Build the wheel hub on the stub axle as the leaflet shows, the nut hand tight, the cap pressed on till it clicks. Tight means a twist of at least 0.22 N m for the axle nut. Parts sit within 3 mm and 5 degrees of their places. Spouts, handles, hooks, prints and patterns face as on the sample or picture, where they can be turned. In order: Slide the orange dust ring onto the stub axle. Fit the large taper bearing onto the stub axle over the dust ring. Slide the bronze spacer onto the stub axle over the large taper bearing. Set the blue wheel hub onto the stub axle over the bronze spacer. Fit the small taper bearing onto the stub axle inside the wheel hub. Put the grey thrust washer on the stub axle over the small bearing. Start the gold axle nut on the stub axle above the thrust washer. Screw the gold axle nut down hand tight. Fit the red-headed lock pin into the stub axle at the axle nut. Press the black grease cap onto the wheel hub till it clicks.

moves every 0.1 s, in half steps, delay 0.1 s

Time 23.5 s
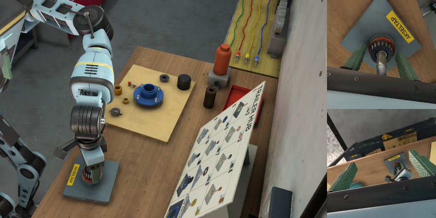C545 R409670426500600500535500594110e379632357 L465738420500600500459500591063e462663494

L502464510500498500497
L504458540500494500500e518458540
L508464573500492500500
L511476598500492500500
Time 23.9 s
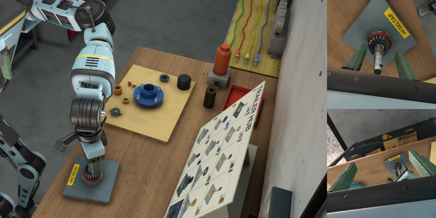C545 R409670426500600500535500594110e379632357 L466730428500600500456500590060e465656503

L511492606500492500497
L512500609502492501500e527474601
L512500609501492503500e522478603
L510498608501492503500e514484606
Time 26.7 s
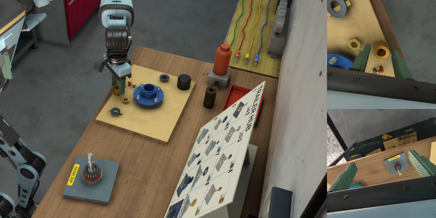C545 R409670426500600500535500594110e379632357 L476742515500600501444499583046e463660585

L500502500
hold
L500500500500500500477
hold
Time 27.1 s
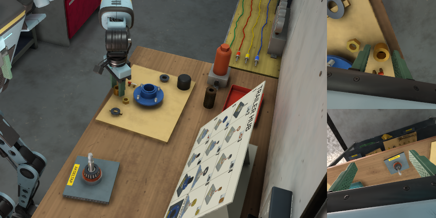C545 R409670426500600500535500594110e379632357 L476743514500600500444500583035e463661585

L500500500
hold
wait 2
L501484498500502500500
L499466493500504500500
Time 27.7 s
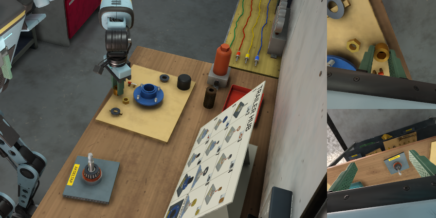C545 R409670426500600500535500594110e379632357 L476742514500600500444500583030e462660585

L497452470500510500500
L493448443500514500500
L492452418500514500500e531466430
L491464406500512500500e534470414
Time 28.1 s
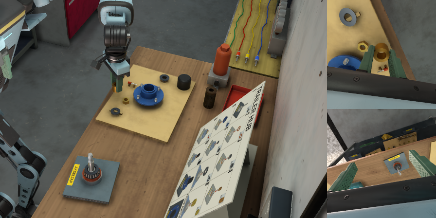C545 R409670426500600500535500594110e379632357 L475731503500600500451500587030e466655577

L490470401500512500500e532474406
L488472400497514501500e524476407
L488474400497516501500
L490474401500514500500
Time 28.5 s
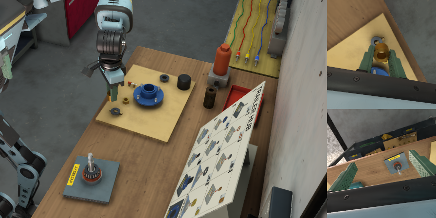C545 R409670426500600500535500594110e379633357 L472726485500600500459500591030e472650557

L490472401500514500500
L490474401498514499500
L490472401498514499500e497490404
L490472401500514500500e490486405
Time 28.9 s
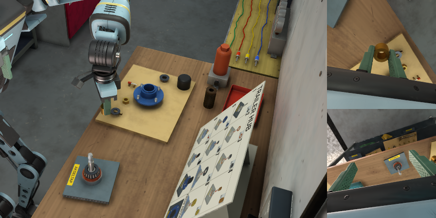C545 R409670426500600500535500594110e379632357 L470720463500600500469500595030e473648536

L490472401500514500500
L490474401498514499500
L490474401498514499500
L491476403500512500500
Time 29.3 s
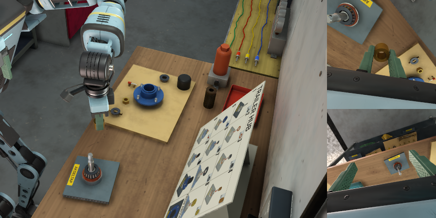C545 R409670426500600500535500594110e379632357 L468714442500600500480500598030e469648515

L491480406500512500500e464504412
L491488415498512499500
L494500441499512497500
L497508467498510499500
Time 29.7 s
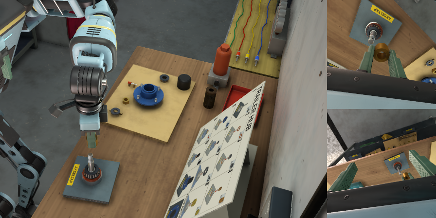C545 R409670426500600500535500594110e379632357 L465711421500600500490500599030e461650498

L500508487500506500500
L502502496500502500500
hold
hold
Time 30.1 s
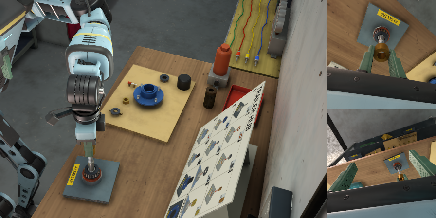C545 R409670426500600500535500594110e379632357 L465712420500600500493500600030e461652497

L500514500
L502530501
L500542500
L500540500
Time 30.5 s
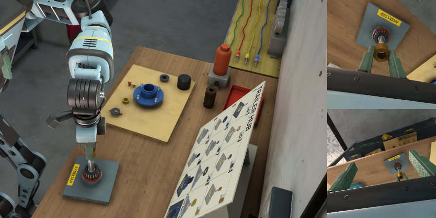C545 R409670426500600500535500594110e379632357 L465719420500600500493500600030e461655496

L500532500
L500522500
L500518500
L499518502
